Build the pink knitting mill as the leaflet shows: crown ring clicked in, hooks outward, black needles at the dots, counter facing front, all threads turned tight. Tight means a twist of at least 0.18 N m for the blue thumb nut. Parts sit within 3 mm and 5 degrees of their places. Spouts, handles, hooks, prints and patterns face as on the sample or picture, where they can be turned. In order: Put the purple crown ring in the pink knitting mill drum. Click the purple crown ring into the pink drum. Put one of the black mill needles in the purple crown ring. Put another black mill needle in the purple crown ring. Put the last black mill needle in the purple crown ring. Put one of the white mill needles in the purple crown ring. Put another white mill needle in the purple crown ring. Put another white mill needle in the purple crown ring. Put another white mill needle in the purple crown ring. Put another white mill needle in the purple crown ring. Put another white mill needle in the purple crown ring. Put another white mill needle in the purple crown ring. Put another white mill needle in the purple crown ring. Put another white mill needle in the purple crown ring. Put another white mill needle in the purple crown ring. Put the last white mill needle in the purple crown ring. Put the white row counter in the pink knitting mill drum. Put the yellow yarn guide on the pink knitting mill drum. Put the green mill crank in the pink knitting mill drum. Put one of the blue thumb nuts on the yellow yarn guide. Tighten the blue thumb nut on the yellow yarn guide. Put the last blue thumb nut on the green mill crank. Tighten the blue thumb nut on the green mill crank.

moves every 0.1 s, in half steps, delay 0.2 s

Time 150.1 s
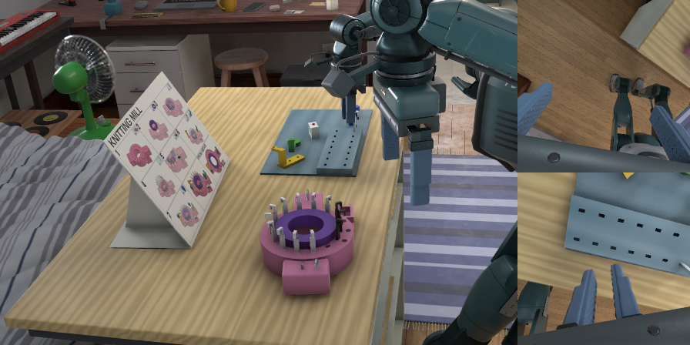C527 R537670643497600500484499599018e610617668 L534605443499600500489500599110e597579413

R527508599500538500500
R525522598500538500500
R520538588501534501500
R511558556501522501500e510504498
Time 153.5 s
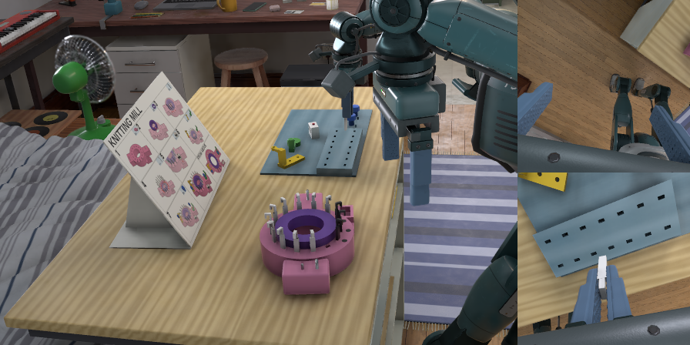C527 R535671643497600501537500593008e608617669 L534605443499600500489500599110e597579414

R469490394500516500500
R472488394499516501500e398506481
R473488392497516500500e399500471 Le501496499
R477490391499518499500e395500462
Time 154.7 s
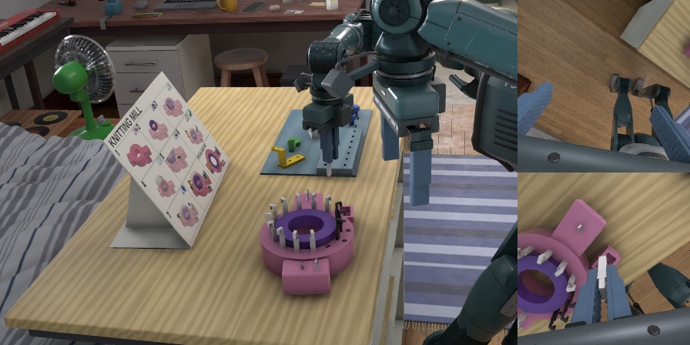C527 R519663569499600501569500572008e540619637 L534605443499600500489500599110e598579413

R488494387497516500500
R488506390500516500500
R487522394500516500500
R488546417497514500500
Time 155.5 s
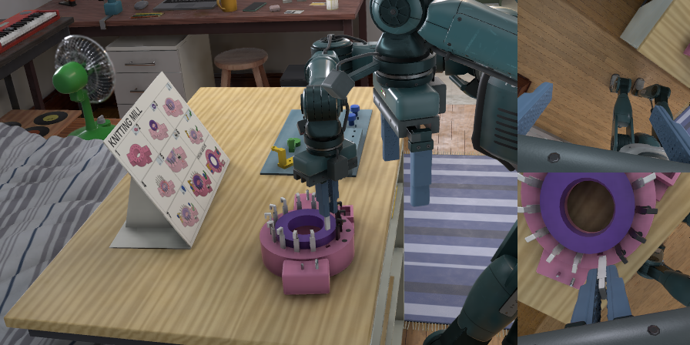C527 R515672529500600501583500556008e526623603 L534605443499600500489500599110e598579413

R500506503
hold
hold
R500502500
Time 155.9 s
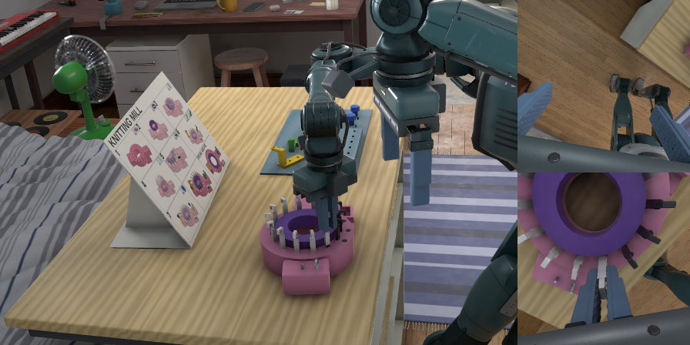C527 R514676529499600500583500556008e526624603 L534605443499600500489500599110e598579413

R501504501
R501508501
R500510500
R500512500
R500512500
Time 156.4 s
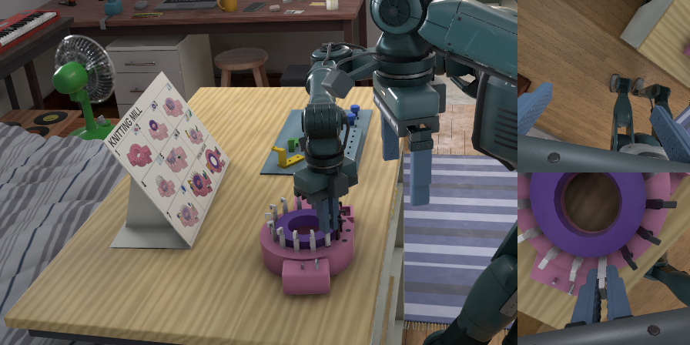C527 R515677529499600500583500556008e526625604 L534605443499600500489500599110e598579413

R500512500
R500512500
R500512500
R500512500
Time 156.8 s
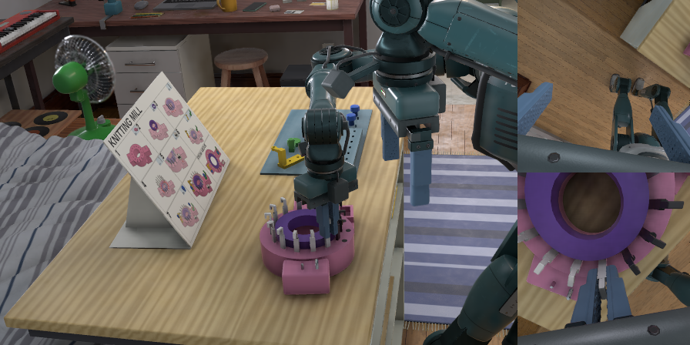C527 R515680529499600500583500556008e526626604 L534605443499600500489500599110e598579413

R500510500
R500510500
R500512500
R500512500
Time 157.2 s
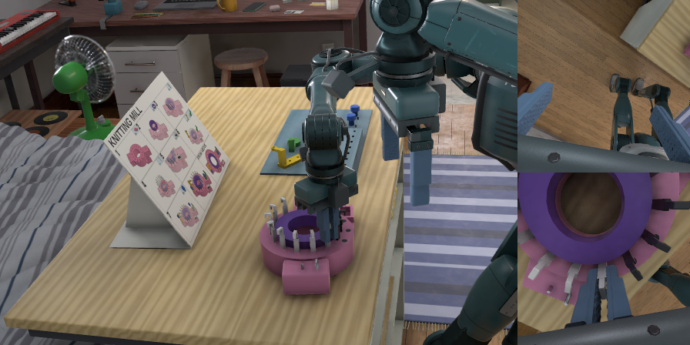C527 R515682529499600500583500556008e526627604 L534605443499600500489500599110e598579413

R500510500
hold
hold
R500502500500500500510
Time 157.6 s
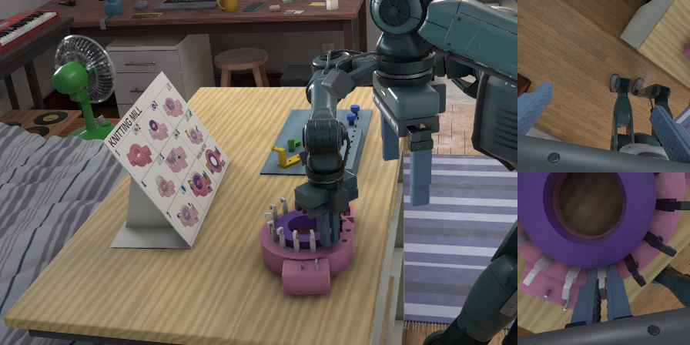C527 R515684529499600500583501556008e526628604 L534605443499600500489500599110e598579413

hold
hold
hold
hold
hold
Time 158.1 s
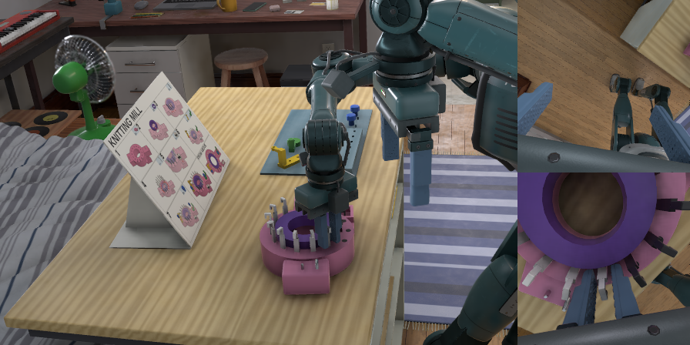C527 R515684529499600500583500556018e526628604 L534605443499600500489500599110e598579413

hold
hold
hold
R500484500
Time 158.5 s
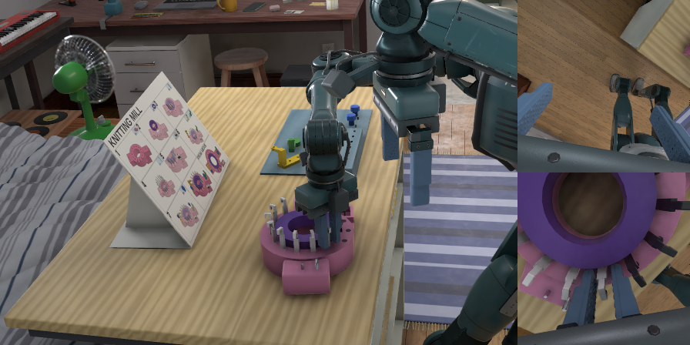C527 R515684529499600500583501556018e526628604 L534605443499600500489500599110e598579413

R501464501
R503438508500502500500
R502424515
R502448513
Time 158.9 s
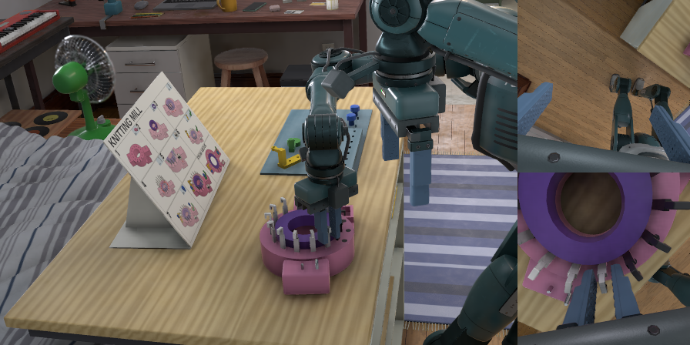C527 R515679529499600500583500556018e526625604 L534605443499600500489500599110e598579413

R502482504
hold
hold
R501490544500504500520
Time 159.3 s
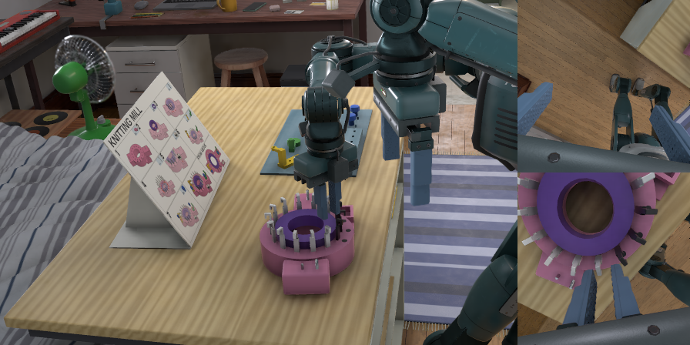C527 R515670531499600500583501556018e526621606 L534605443499600500489500599110e598579413

R502484588500508500500
R501490606500508500500
R501502606500508500500
R501506606501510499500
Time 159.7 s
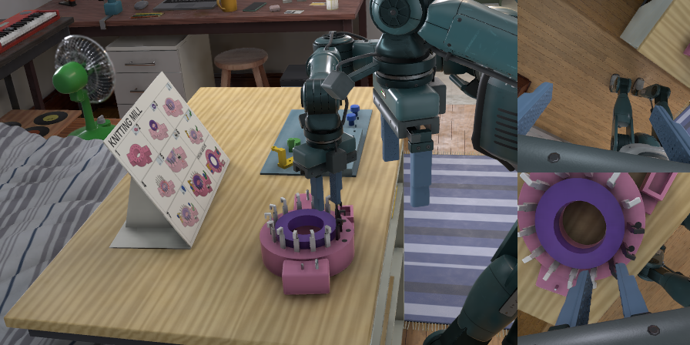C527 R515668541499600500585501553033e529621615 L534605443499600500489500599110e598579413

R503506605501510499500
R503508605500508500500
R501508606500508500500
R501506606501510499500
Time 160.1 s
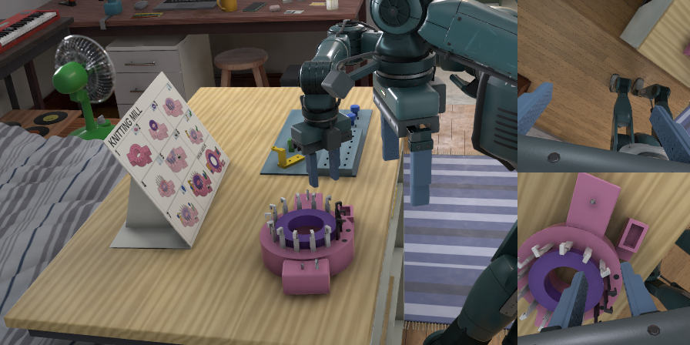C527 R516669566499600500589501546038e542622640 L534605443499600500489500599110e598579413

R501506606501510499500e571494564
R500508608501510499500e577490564
R501506606500508500500
R501506603501508501500
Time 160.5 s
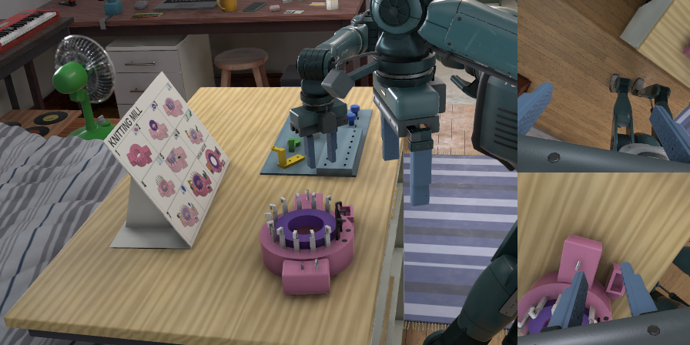C527 R516670587500600500591500541038e554622652 L534605443499600500489500599110e598579413

R500506608501510501500
R501506606500510500500
R501506606501510499500
R501508606501508499500
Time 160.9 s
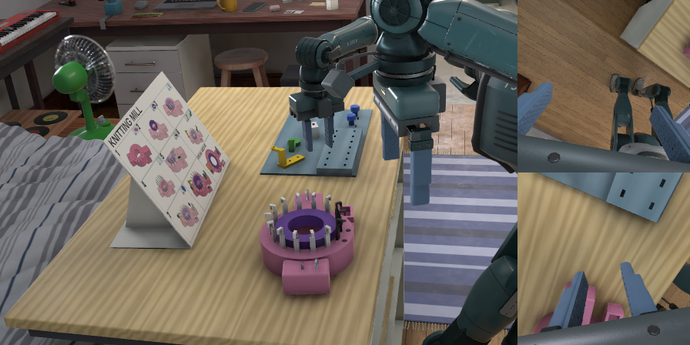C527 R516672610499600500594501535038e571621662 L534605443499600500489500599110e597579414

R500508608500508500500
R500506608501510501500
R501506606501510501500
R501506606500510500500
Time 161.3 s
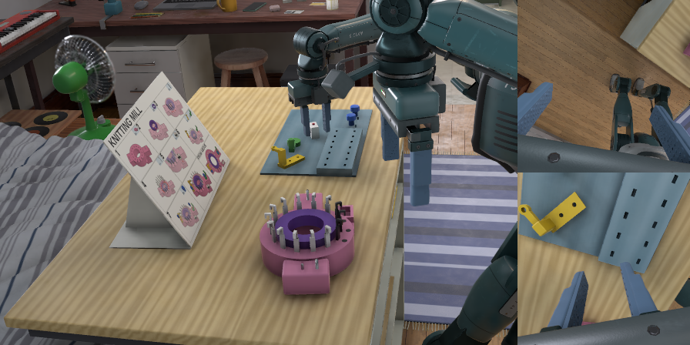C527 R517673633500600500596500528038e584620667 L534605443499600500489500599110e597579414

R501506606500510500500
R500508605503508500500
R501514603503508500500
R499528596500508500500
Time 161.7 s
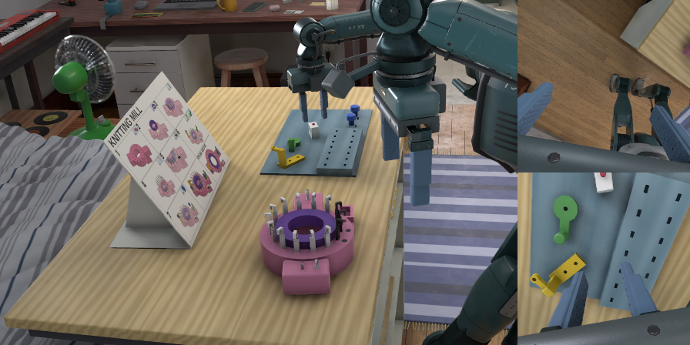C527 R517675659500600500598500520038e592619668 L534605443499600500489500599110e597579414

R499540582500508500500
R500544551
R500536518501502501500
R497522503
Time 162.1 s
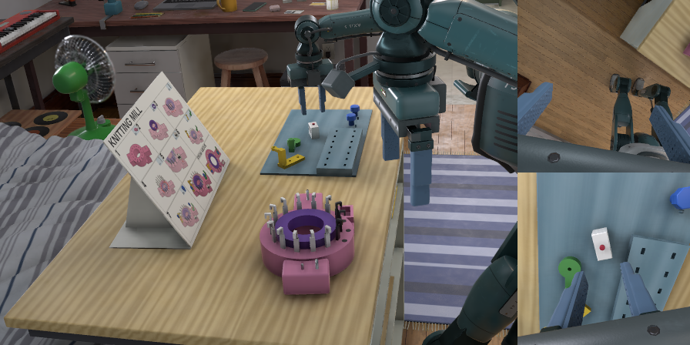C527 R517680677500600500599500515038e591620668 L534605443499600500489500599110e597579414

hold
hold
hold
R501508499
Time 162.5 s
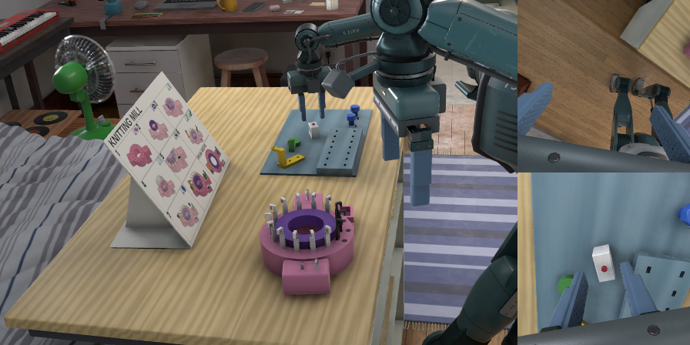C527 R517686680500600500599500514038e590620668 L534605443499600500489500599110e597579414

R501518499
R500528500
R500532500
R500530500
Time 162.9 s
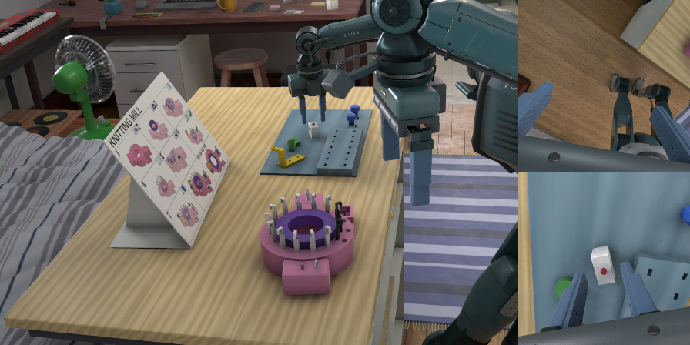C527 R517689680500600500599500514038e590620668 L534605443499600500489500599110e597579414

R500522500
R500512500
hold
hold
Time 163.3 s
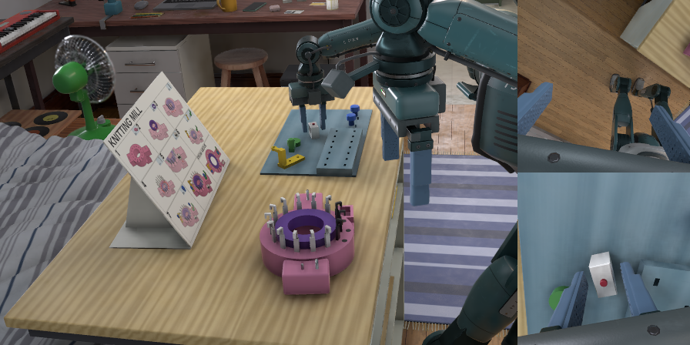C527 R517694680500600500599500514038e589621668 L534605443499600500489500599110e597579414

hold
R500498500500500500462
hold
R500500500
hold
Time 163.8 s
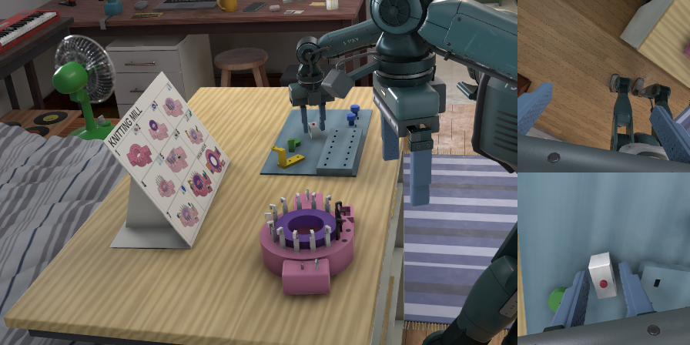C527 R517694680500600500599500514026e589621668 L534605443499600500489500599110e597579414

hold
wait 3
R500488500
R501476496500496500500
R503462476500480500500
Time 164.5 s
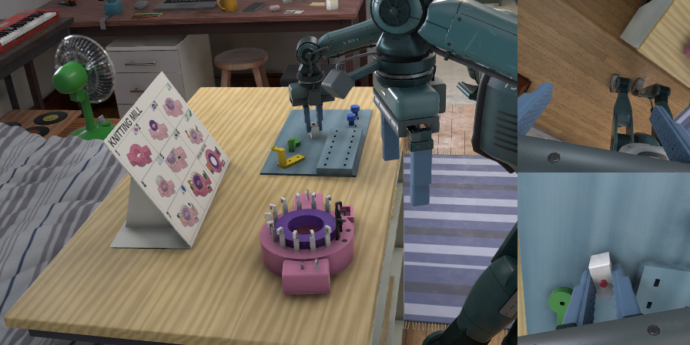C527 R517694680500600500599500514019e589621668 L534605443499600500489500599110e597579414

R505456456500462500500
R506462436500448500500
R507476423500440500500
R507486417500438500500
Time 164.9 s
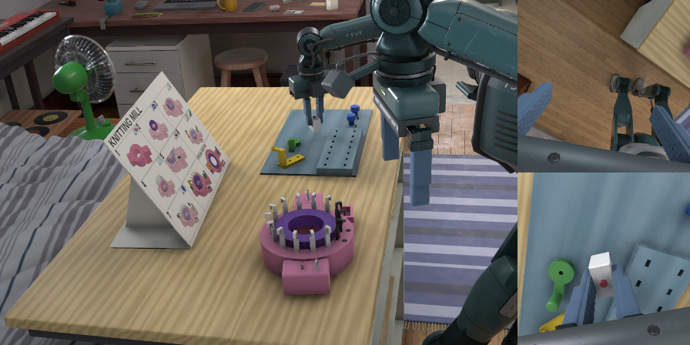C527 R518685673499600501594500534019e592620668 L534605443499600500489500599110e597579414

R507492415500436497500
R507494415499438499500
R507494415499436499500
R508492416500436500500
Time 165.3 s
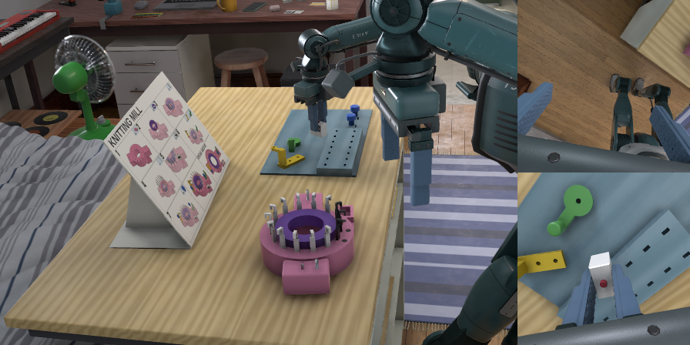C527 R519683655500600501568499573019e593619668 L534605443499600500489500599110e597579414

R508492416500438500500
R507492415499438499500
R507494415499438499500e466502493
R507494415500436500500e460500494
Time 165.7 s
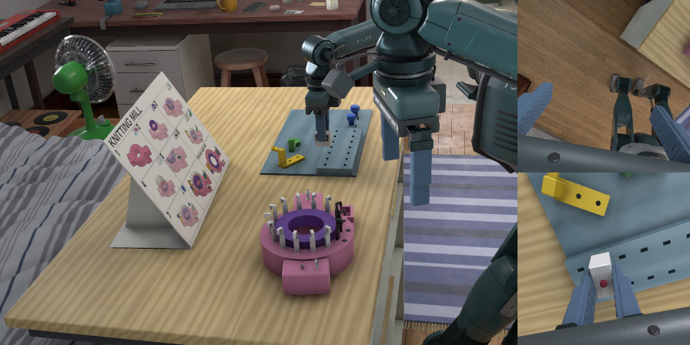C527 R521681636500600501527499596019e590620668 L534605443499600500489500599110e597579414

R507492415500436500500e457502491
R507492415499438499500e451506488
R508492416499438499500e448504483
R507492417500438500500
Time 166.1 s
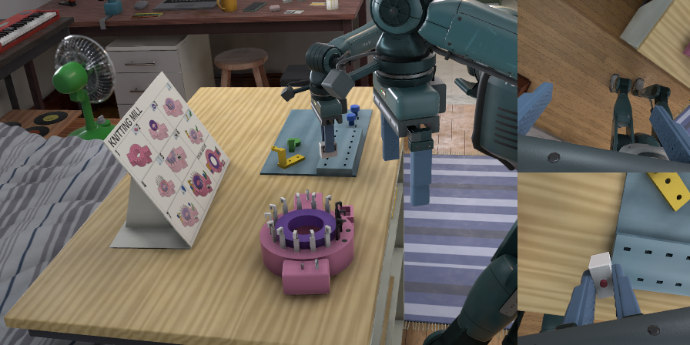C527 R522679615500600501473499596019e579621665 L534605443499600500489500599110e598579413

R507494417500438500500
R507494417500438500500
R507492415499438499500
R507492415499438499500
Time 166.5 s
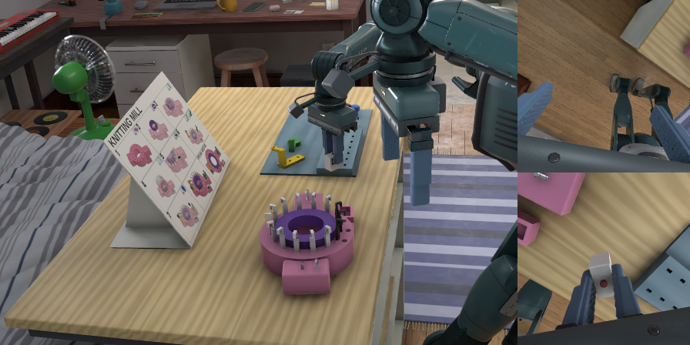C527 R524678599500600501437499577019e569622661 L534605443499600500489500599110e598579413

R505494416500436500500e432498453
R505502416499436501500
R506512419500440500500
R504530439499454499500
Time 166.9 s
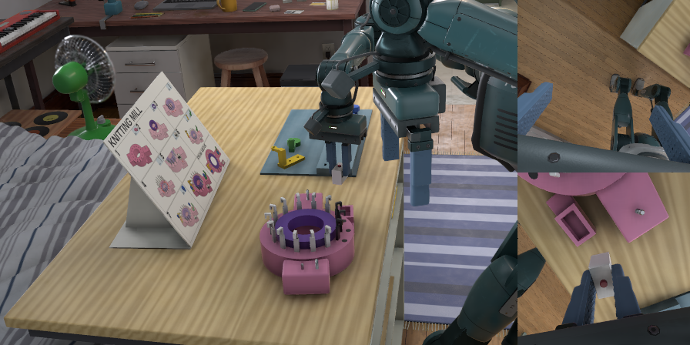C527 R525677579499600501406499533019e551623649 L534605443499600500489500599110e597579413

R499544462499470499500
R499542483499484501500
R500528494
R500514500500500500500
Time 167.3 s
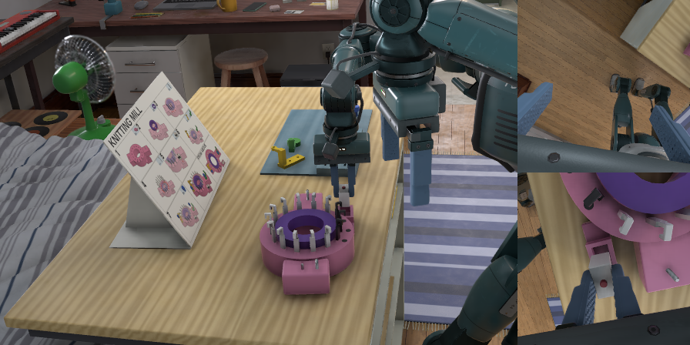C527 R526684569500600501400500509019e545626642 L534605443499600500489500599110e597579413

R499504501
hold
hold
hold
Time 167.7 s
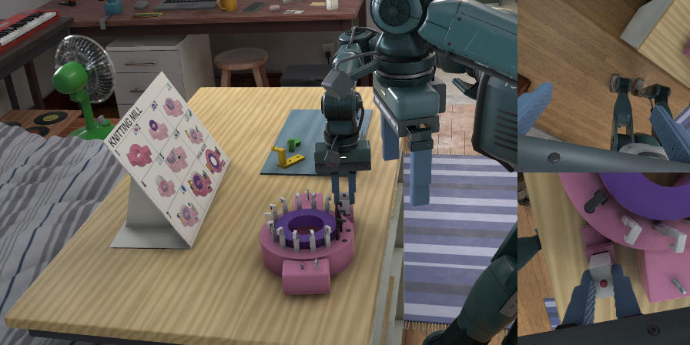C527 R526686569500600501400500508019e544628642 L534605443499600500489500599110e598579413

R500500500
R500502500
R501506499
R501508499
R500510500
R500510500
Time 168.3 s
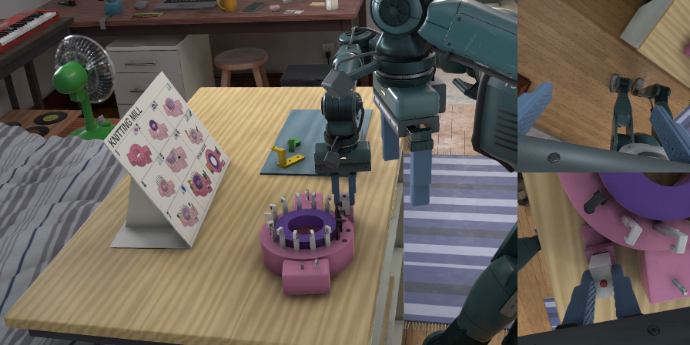C527 R526687569500600501400499508019e544628642 L534605443499600500489500599110e597579413

R500506500
hold
hold
hold
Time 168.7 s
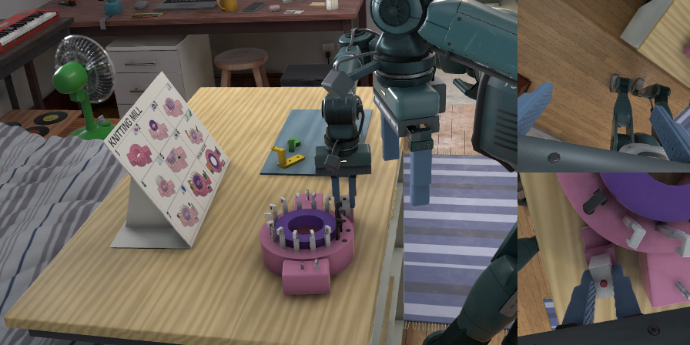C527 R526688569500600501400500508019e544629642 L534605443499600500489500599110e597579413

R500504500
R500510500
R500514500
R500516500
R500516500
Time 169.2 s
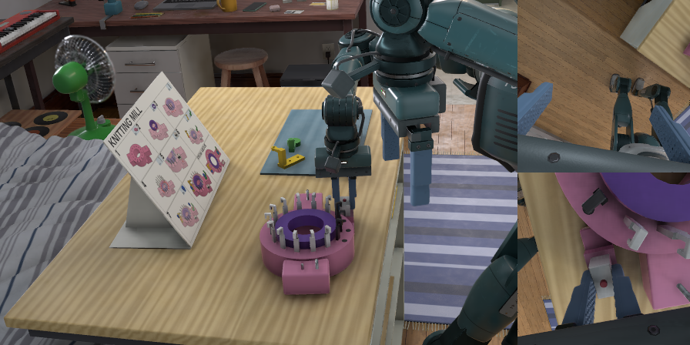C527 R526690569500600501400499508019e544629642 L534605443499600500489500599110e598579413

R500518500
R500522500
R500526500
R500522500
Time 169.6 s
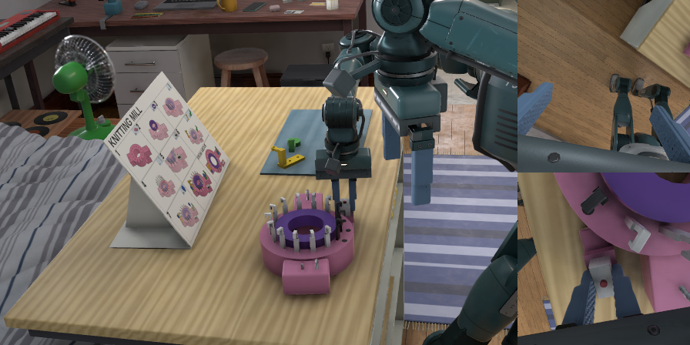C527 R526690569499600500400499508019e545630642 L535605443499600500489500599110e598579413

R500516500
R500510500
R500504500
hold
hold
